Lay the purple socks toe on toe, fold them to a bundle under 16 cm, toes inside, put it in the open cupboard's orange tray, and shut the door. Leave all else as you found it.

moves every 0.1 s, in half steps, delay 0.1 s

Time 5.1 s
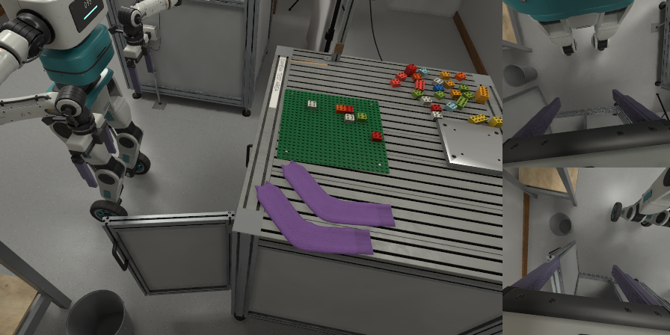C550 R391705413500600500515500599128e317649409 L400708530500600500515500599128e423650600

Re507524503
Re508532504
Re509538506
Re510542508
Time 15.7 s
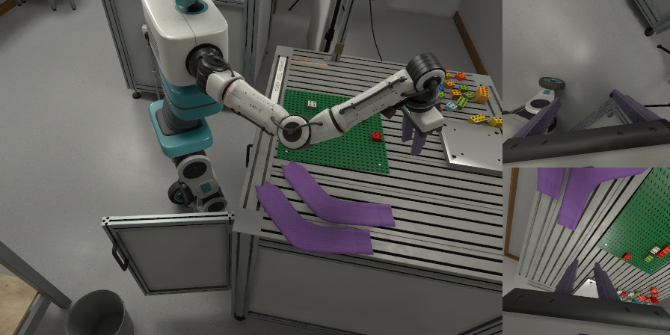C550 R612661396530595509481496598038e531642393 L462793598499600501568500573128e431666632

R458544415496516512500
R458544415498518511500
R456544413498518511500
R458544415498516514500
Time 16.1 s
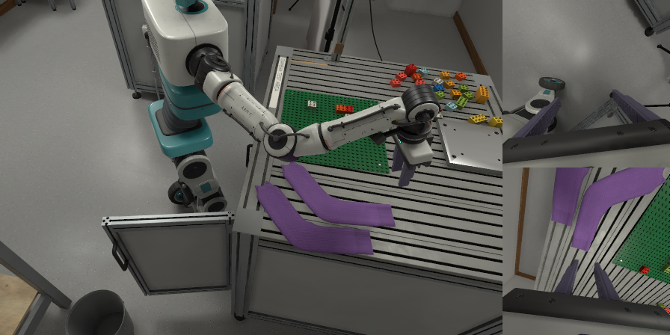C550 R603670379524597504493497600038e522642385 L462793598499600501568500573128e431666632

R459546417498518514500
R459554421496520512500
R461562427496518512500
R471576445
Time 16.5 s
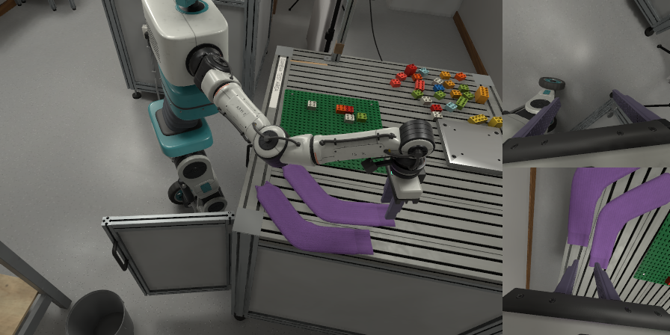C550 R593683359513599500509499600038e518641382 L462793598499600501568500573128e431666632

R484586467498504504500
R491578484498502501500
R499562496
R500534500
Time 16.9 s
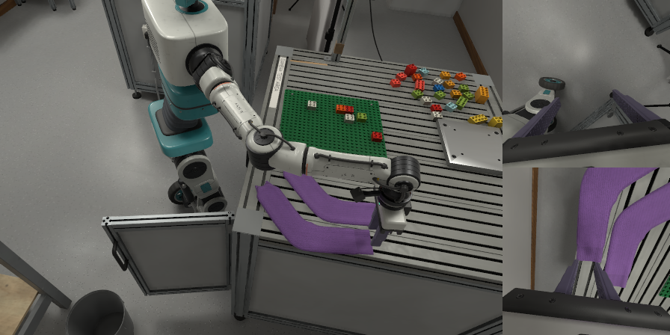C550 R591699354511599499511500599038e513638379 L462793598499600501568500573128e431666632

hold
hold
hold
R489504508500494500500
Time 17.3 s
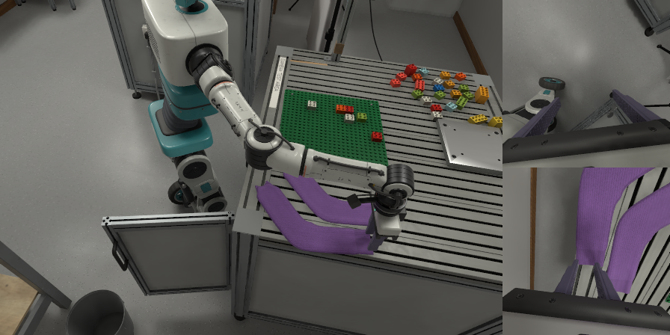C550 R591701354512599499511500599038e512638379 L462793598499600501568500573128e431666632

R476506514500490500500
R478504510
hold
hold
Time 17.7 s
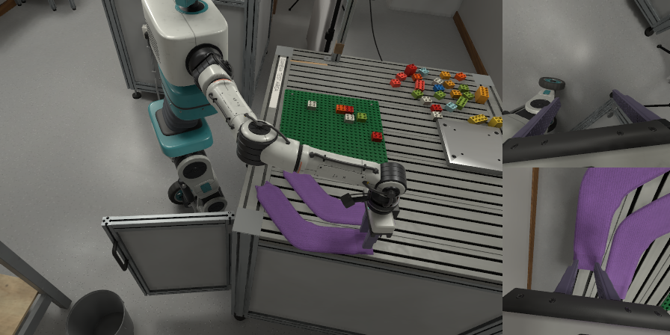C550 R587702356512599499506500600038e507632377 L462793598499600501568500573128e431666632

hold
hold
R500502500
R500506500
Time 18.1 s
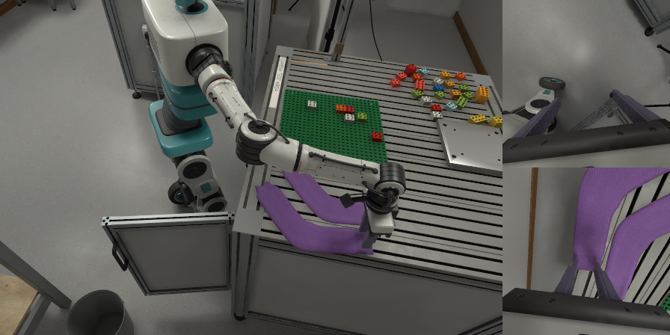C550 R587702356512599499506500600038e507632377 L462793598499600501568500573128e431666632

R500508500
R500506500
R500506500
R500508500
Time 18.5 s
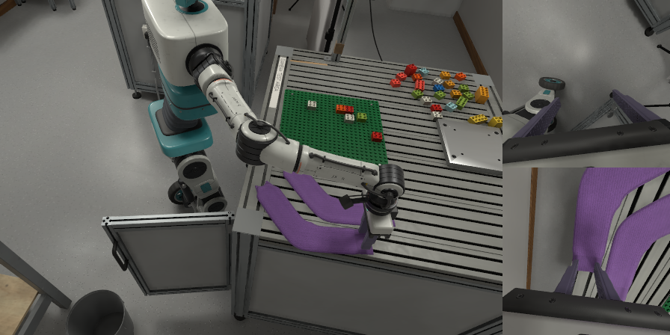C550 R587704356512599499506500600038e508632377 L462793598499600501568500573128e431666632

R500510500
R500508500
R500508500
R500508500
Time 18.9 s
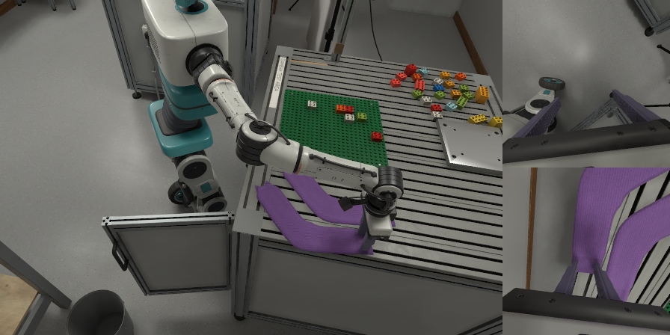C550 R587706356512599499506500600038e508632377 L462793598499600501568500573128e431666632

R500508500
R500508500
R500510500
R500510500
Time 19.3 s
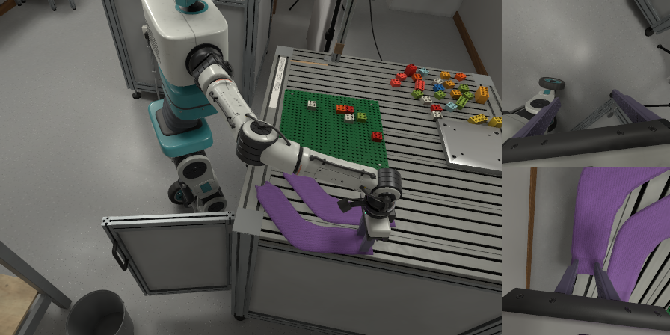C550 R587707356512599499506500600038e508632378 L462793598499600501568500573128e431666632

R500512500
R502502499
R500502500
hold
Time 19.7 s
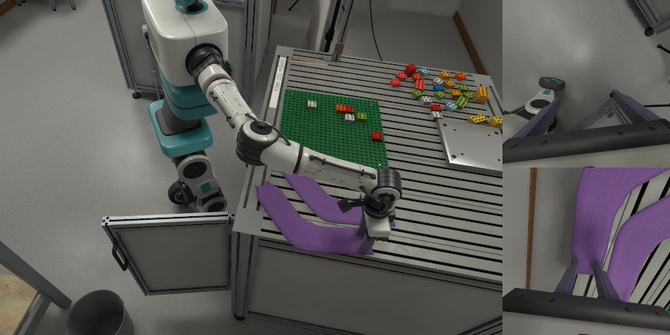C550 R588707356512599499506500600038e508633378 L462793598499600501568500573128e431666632

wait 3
R500502500500500500462
R500504500
R500506500
hold
hold
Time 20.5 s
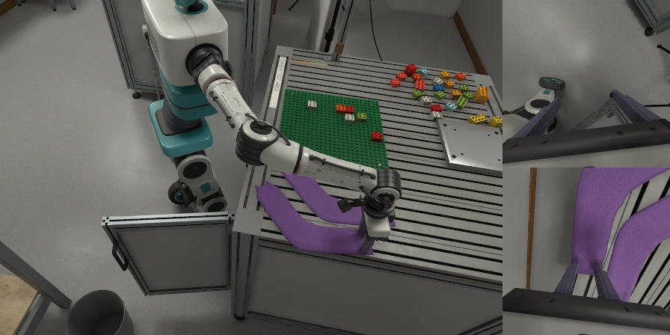C550 R587707356512599499506500600019e508632378 L462793599499600501568500573128e431666632

hold
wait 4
R500504500
R504490502
R506474505
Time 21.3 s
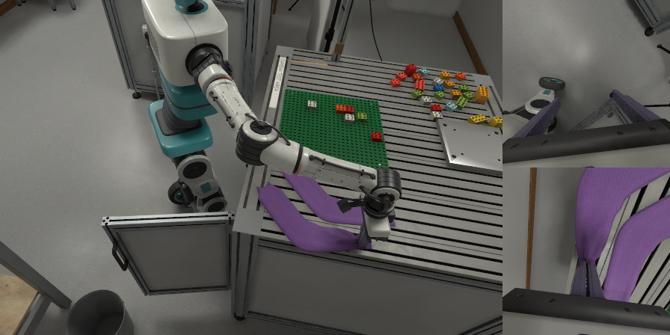C550 R588707356512599499506500600003e508633378 L462793598499600501568500573128e431666632

R506462505
R506462505
R504478502
R501494502
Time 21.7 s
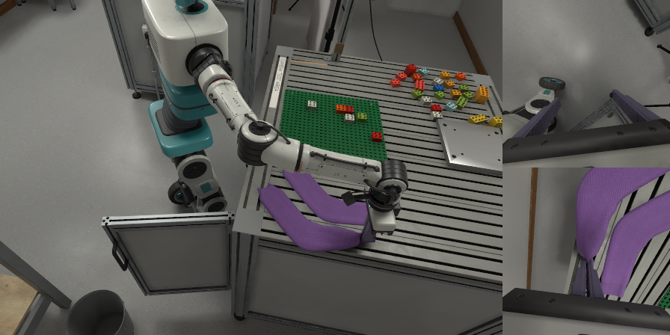C550 R589700357512599499506500600003e508633378 L462793598499600501568500573128e431666632

hold
hold
hold
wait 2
R519486516
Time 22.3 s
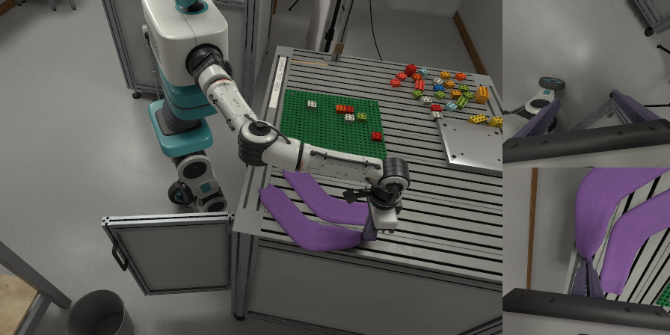C550 R589699358512599499506500600003e508633378 L462793598499600501568500573128e431666632

R540474536
R558480555498500494500
R569492564498500487500
R574500568499500484500
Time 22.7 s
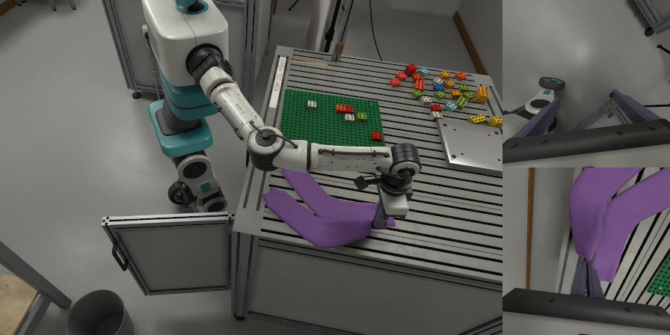C550 R600696368516599499506500600003e516642381 L462793598499600501568500573128e431666632

R574506568500500483500
R561522555500500486500
R541534537499500488500
R523544518
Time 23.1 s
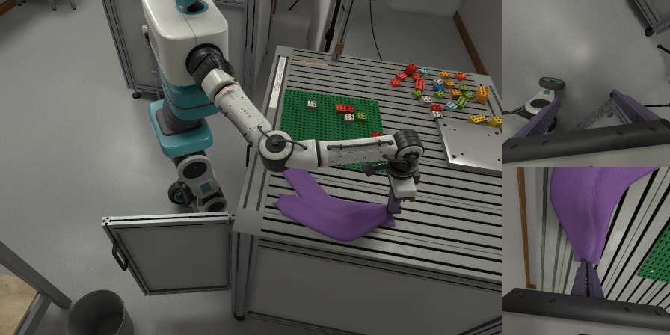C550 R613700380527596498506500600003e521648385 L462793598499600501568500573128e431666632

R506546505500500497538
R500532500
hold
hold
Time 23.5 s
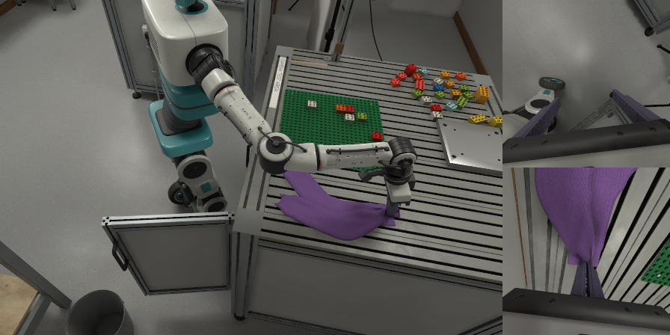C550 R614706381528596498507500600003e521649385 L462793598500600501568500573128e431666632

R500506500
hold
R499498498
R499470498500500500497
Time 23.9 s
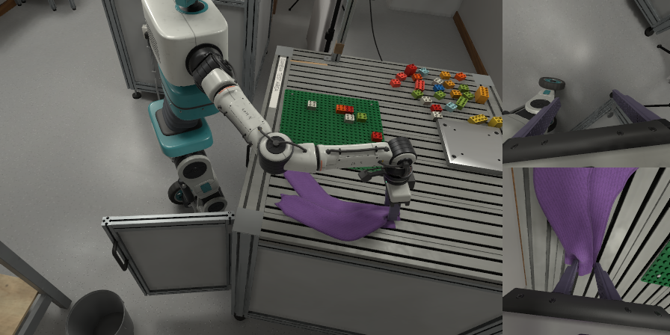C550 R614706381527596498506500600041e521649385 L462793598499600501568500573128e431666632

R497438500500498500500
R480426502500494503500
R460436501498486504500
R440460501496476505500
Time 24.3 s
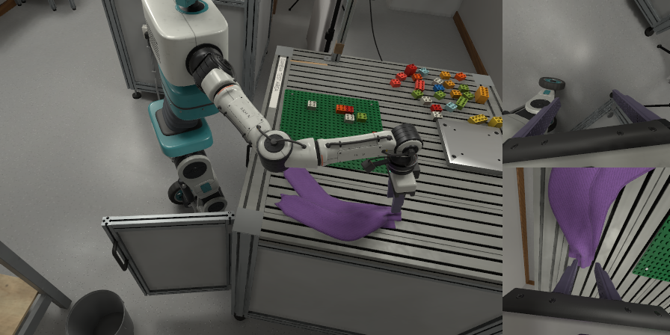C550 R610692381527596499501501600038e518644383 L462793598499600501568500573128e431666632

R425484504497470510500
R417496507496466512500e436420474
R412500507496464512500
R410500504495466511500
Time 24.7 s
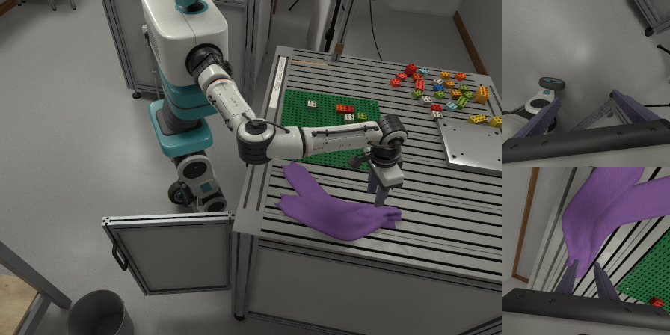C550 R589690382519598500473505596038e504627377 L462793598499600501568500573128e432666632

R410500504495466511500
R410500504498466511500
R412500503496466512500
R412500503496466512500
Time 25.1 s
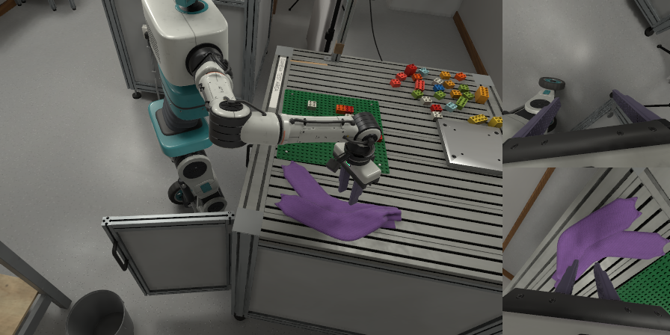C550 R570690383511599500448506585038e489615376 L462793598499600501568500573128e432666632

R412500503496466512500
R412500503495466511500
R412500503495466511500
R412498503495466511500
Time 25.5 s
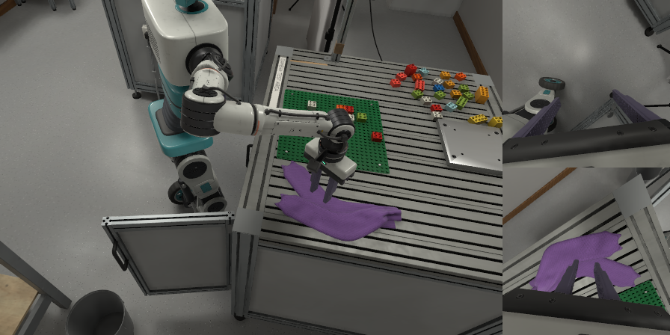C550 R550690384504600498427504569038e475609377 L462793598499600501568500573128e432666632

R413498502496466512500
R421500502496470512500
R432500501497474510500
R460500501497484507500
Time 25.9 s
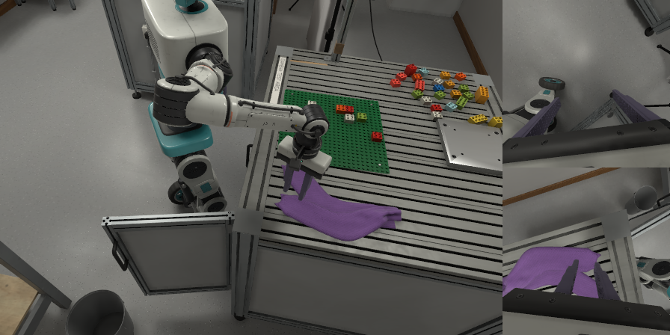C550 R535690384498600495415501552038e463606380 L462793598499600501568500573128e432666632

R488500501500496503500
R500500500
hold
R503504500500500500500
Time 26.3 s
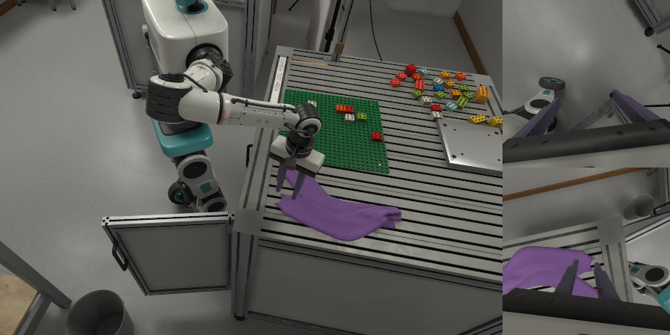C550 R533690384497600495414500551038e462606380 L462793598499600501568500573128e432666632

R510530503500494500500
R516556506500490500500
R519564506500490500500
R516558506500492500500
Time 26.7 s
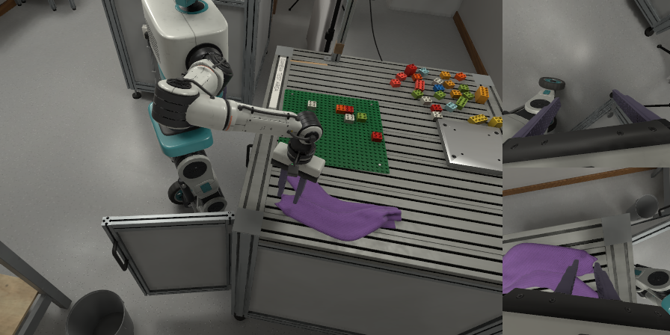C550 R536700385497600495411500545038e467609378 L462793598499600501568500573128e432666632

R508546504
R503536500499498498462
R500522500
R500510500
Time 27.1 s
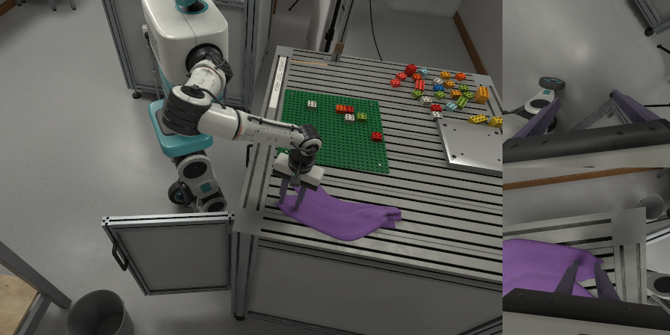C550 R537708385498600494410500543038e471610377 L462793598499600501568500573128e432666632

hold
hold
hold
hold
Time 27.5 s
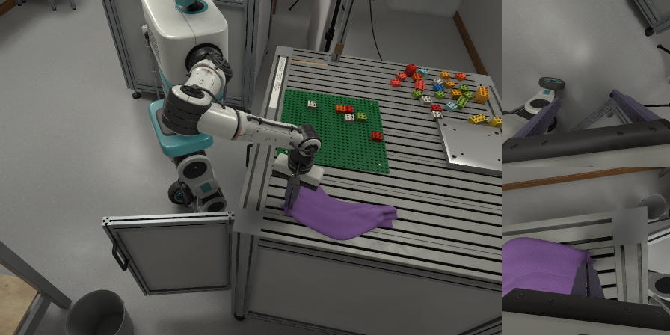C550 R537708385498600494410501543003e471610377 L462793599499600501568500573128e432666632

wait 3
R498504501
R498488504
R500470507
R501462509
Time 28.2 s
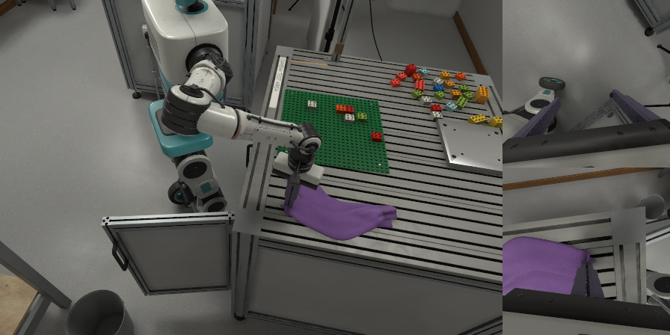C550 R537704386498600494410501543003e470610377 L462793598499600501568500573128e432666632

R500466507
R501480504
hold
hold
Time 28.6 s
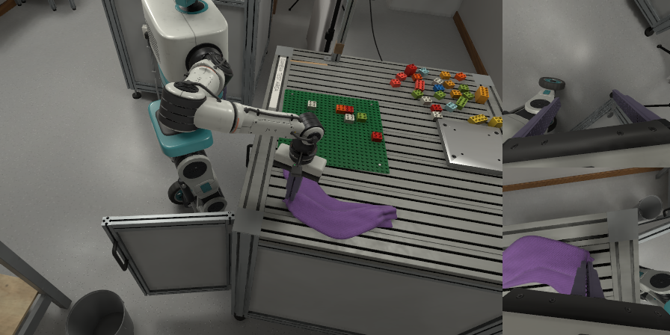C550 R537700387498600495410500543003e469609378 L462793598499600501568500573128e432666632

R500500500
R501496504
R503482525
R506470547501502502500
R508476558503510500500
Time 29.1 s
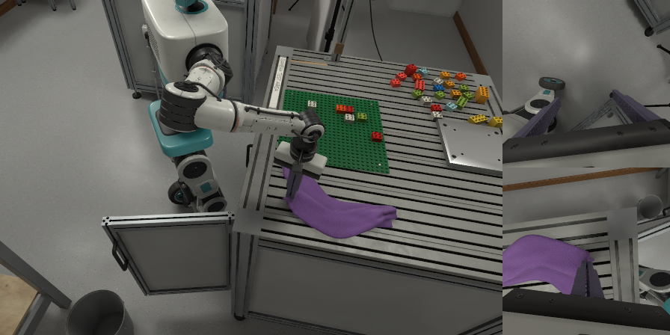C550 R538696393498600495410500544003e470608378 L462793598499600501568500573128e432666632

R508488558503520498500
R508496553503528498500
R506500550505534497500
R506504550507534495500
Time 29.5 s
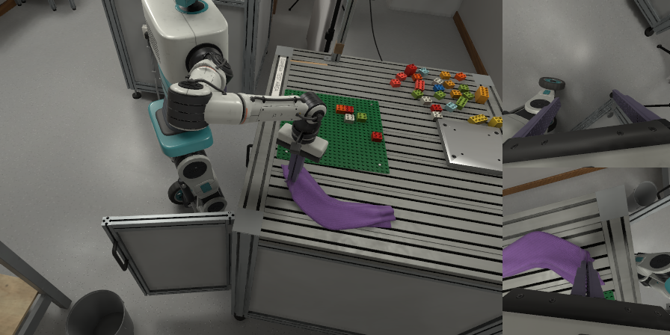C550 R540695403498600497419501558003e474608378 L462793598499600501568500573128e432666632

R508506550507534495500
R509510548505534497500e521510495
R507514541505534497500
R505524535505524497500
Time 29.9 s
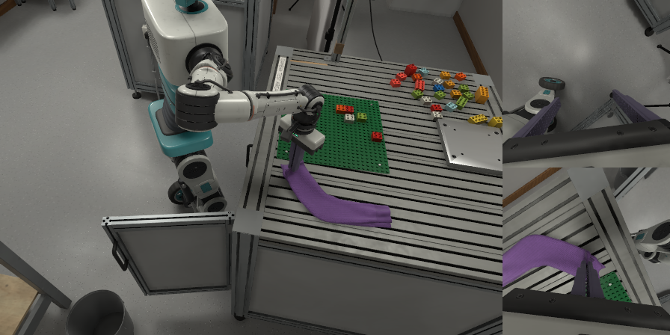C550 R541696414501600500437501578003e478609377 L462793598499600501568500573128e431666632

R504536527503514498500
R502546513
R501546504500502500535
R500530500
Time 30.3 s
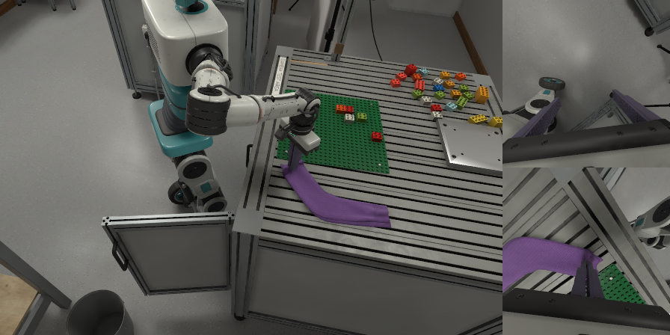C550 R542706419502600502445500583003e483611377 L462793598499600501568500573128e431666632

R500512500
hold
hold
hold
